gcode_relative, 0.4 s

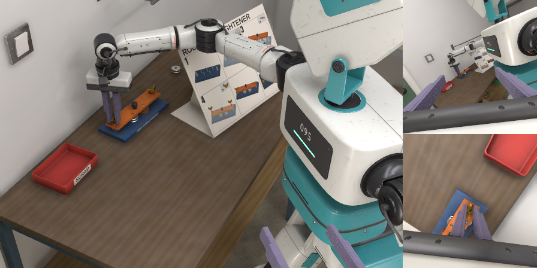R 470 -583 67, 0 -1 -100, 87 -49 0, 16. L 287 242 347, -8 -99 -7, -97 9 -23, 128. Base. Camera 701 837 1157, -27 -73 -63, -94 34 0

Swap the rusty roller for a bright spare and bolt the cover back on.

T1 G91 G1 X0.9 Y-0.4 Z4.2 A0.1 B-0.1 C12.5 S0.0
